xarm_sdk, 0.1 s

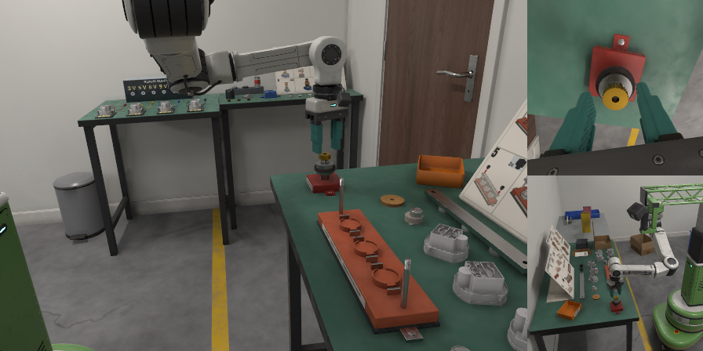R 642 312 113, 0 0 -100, -93 -37 0, 46. Base. Camera 408 -632 411, 7 93 -36, 99 -9 -4
arm.set_servo_cartesian([642.3, 311.8, 112.6, 179.9, 0.1, -68.3])
arm.set_gripper_position(412)
base.move(0.0, 0.0, 0.0)

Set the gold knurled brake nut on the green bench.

arm.set_servo_cartesian([640.2, 318.6, 98.2, 179.9, 0.1, -69.4])
